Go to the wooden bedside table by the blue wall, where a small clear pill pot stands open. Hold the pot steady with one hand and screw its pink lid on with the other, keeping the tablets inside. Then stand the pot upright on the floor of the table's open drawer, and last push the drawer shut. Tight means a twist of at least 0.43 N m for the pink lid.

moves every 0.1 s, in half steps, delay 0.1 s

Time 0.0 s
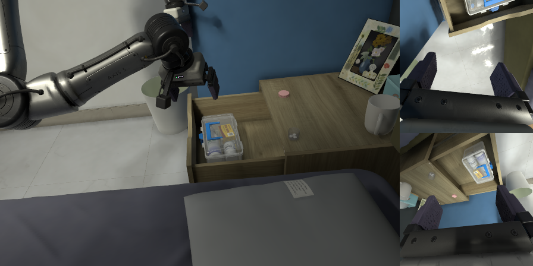C537 R483597422521592533405512527094e396571384 L469604534507598483461487409094e426566612

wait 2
L499500498500498500500
L499500496498494501500
L500500492498488501500
L499500490498484501500
L501498487496480501500
L500498484494474502500
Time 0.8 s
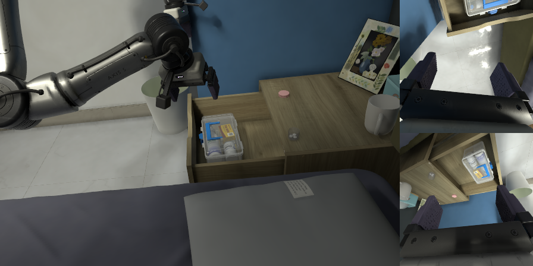C537 R483597422521592533405512527094e396571384 L469604532508598483469486406094e425568611

L499498482494470502500e496512486
L498498478493466504500e498512484
L498498478493462504500e495514483
L498496476491456505500e490518480
L497496474489454505500e490520478
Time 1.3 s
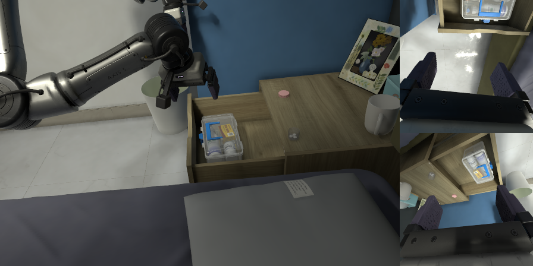C537 R483597422521592533405512527094e396571384 L468603527511597480495480402094e424570607

L499496471487450506500e489520474
L500494469487446506500e488522470
L498492468486442508500e485522469
L498492468484438509500e483522469
L498492469482436511500e483522467
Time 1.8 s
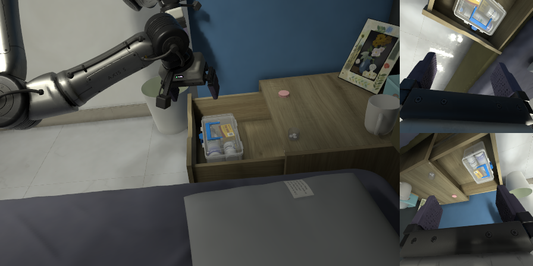C537 R483597422521592533405512527094e396571384 L468602520516596475540471413094e421576600

L498492469480434511500e481524466
L498490469481432513500e480524464
L498490469479430514500e479522462
L498490469477426516500e478522463
L499488471476424517500e475522461
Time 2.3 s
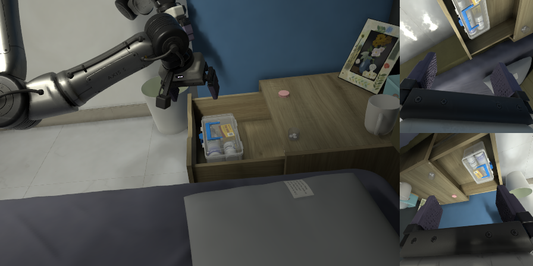C537 R483597422521592533405512527094e396571384 L467599511523593470587467464094e415583589

L497488474476424517500e475520459
L500488475474424519500e473518460
L498488478472424520500e473516460
L499486480472424520500e473516460
L499488482473424522500e473516460
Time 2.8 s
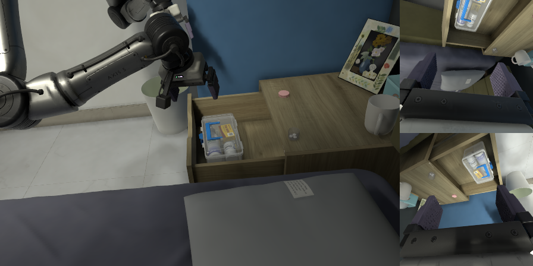C537 R483597422521592533405512527094e396571384 L467596505529590467592483535094e408588579

L500488484473424522500e473512460
L500488485471424522500e473510460
L498490486471426522500e471510460
L499490488473428522500e473510462
L499490490473430522500e474508464
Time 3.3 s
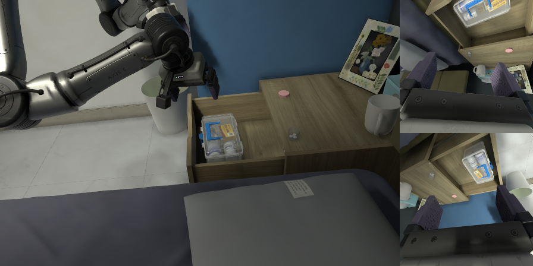C537 R483597422521592533405512527094e396571384 L467593501534588466556511582094e402590570

L500490494472432520500e474506465
L499492496474436519500e472504466
L499494496474438519500e475502467
L499494496476442519500e477502469
L499496498478444518500e480502470
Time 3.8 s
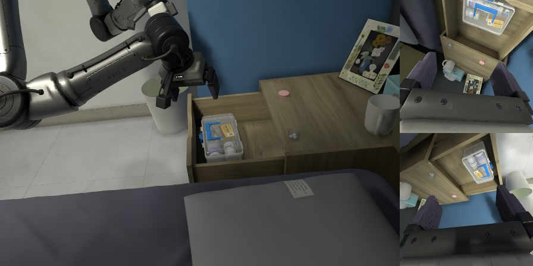C537 R483597422521592533405512527094e396571384 L467591499539586467491539591094e394591560

L498496499480448518500e480500472
L498496501481452515500e481500476
L499496502483458513500e482500478
L498498501485462512500e484500479
L498498501486466510500e487500483
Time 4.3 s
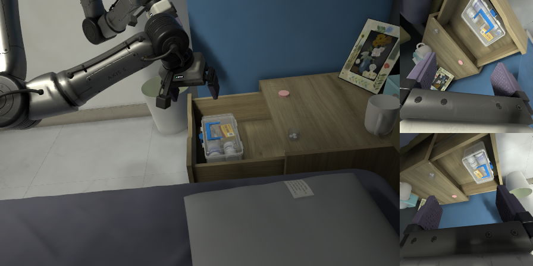C537 R483597422521592533405512527094e396571384 L466590499540586469449549571094e390591553

L498498501488470509500
L501498502489476507500e491498488
L500498500491482506500
L501500502495488503500e498500499
L498500501497492503500
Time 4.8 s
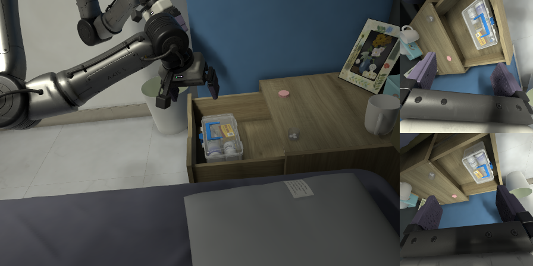C537 R483597422521592533405512527094e396571384 L466589499541586470431551552094e387591550

hold
hold
hold
hold
B500500498
B501500491
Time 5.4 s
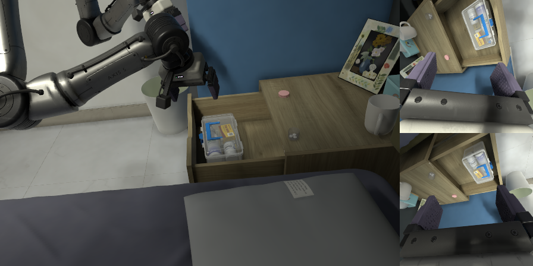C537 R483597422521592533405512527094e396571384 L466589499541586470430551550094e387591550

B501500479
B502500464
B503500451
B505500440
B505501432
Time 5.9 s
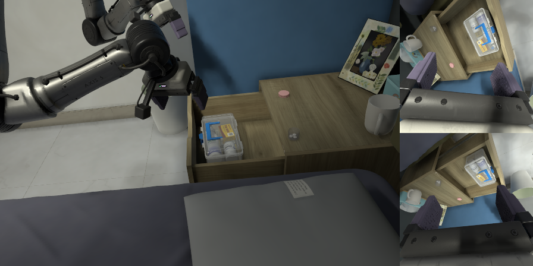C537 R473597408526592530409512540094e382571383 L466589488536586465437551559094e395591548

L502500499 B505501425
L501500502 B505501421
B506501420
B505502422
B505502427
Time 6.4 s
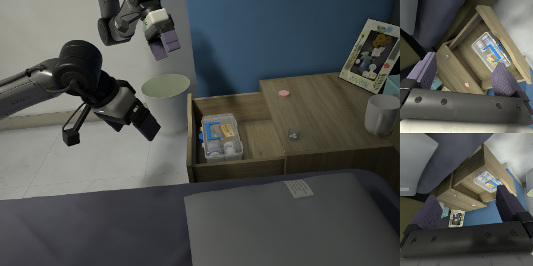C537 R449597388532592523422512561094e358571386 L463589467526586457454551573094e407591544

B504501434
B504501443
B502502455
B502502468
B501501482
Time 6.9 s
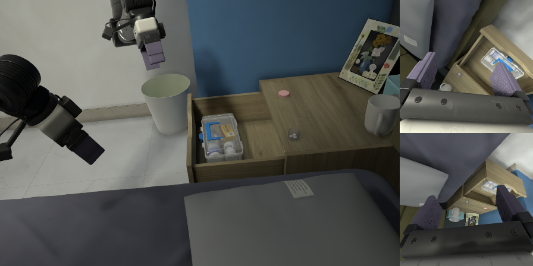C537 R425597377537592515437512577094e333571396 L456589451517586452471551581094e420591537

hold
hold
hold
hold
hold
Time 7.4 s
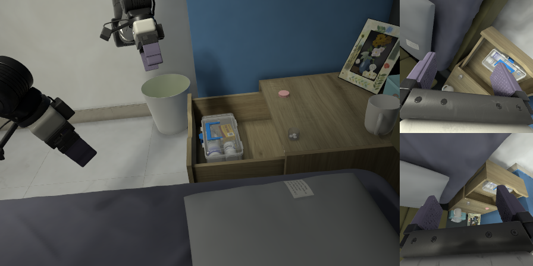C537 R425597376537592515438512577094e332571396 L455589450516586452472551581094e420591537

R500508500e500508500 L500508500e500508500
R500522500e500524500 L500524500e500524500
R500540500e500540500 L500540500e500540500
R501552502e501546502 L500552500e499546502
R500556500e499546504 L500554500e497544505
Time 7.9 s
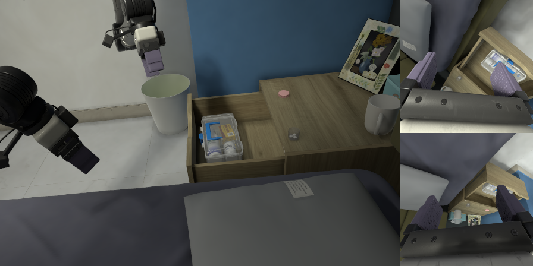C537 R425603377537592515438512577094e332576396 L455595450516586452472551581094e420596537

R500550500e499544502 L500548500e499542504
R500542500e500542500 L500544500e501542502
R500540500e500542500 L500540500e500542500
R500532500e499540498 L500534500e501542496
R500518500e501530496 L500518500e502532493
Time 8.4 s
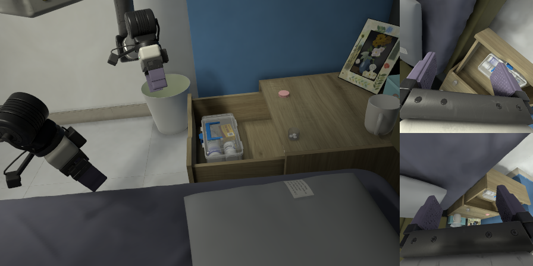C537 R425616377537592515438512577094e332589397 L455608450516586452472551581094e420609537

hold
hold
hold
hold
R505500505499496498466 L509504504499496502472
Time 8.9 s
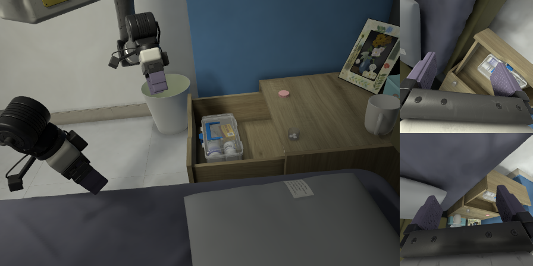C537 R425617377537592515438512577094e332591396 L455609450516586452472551581094e420611537

R513498509497492495500 L522508504497490505500
R526494518493484488500 L542514509496480509500
R534490526490476484500 L557518512495474512500
R540488533489472480500 L569524517493468514500
R544488534486470479500 L575524517494466516500
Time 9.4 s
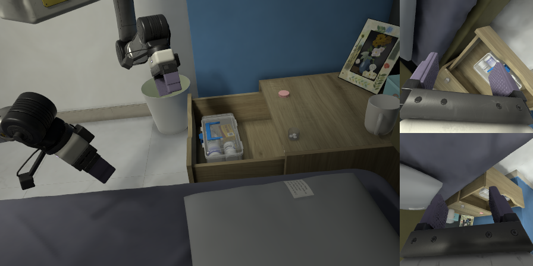C537 R430615381543589515430522567067e333591396 L465612452517586452456551574084e420611536

R546488533486470477500 L577526517494464516500
R546486533484470477500 L579524516492464517500
R546486533484470477500 L577526517492464517500e514500484
R545488536482470478500 L577524517492464517500e520500482
R547488535482472478500 L577526517492464517500
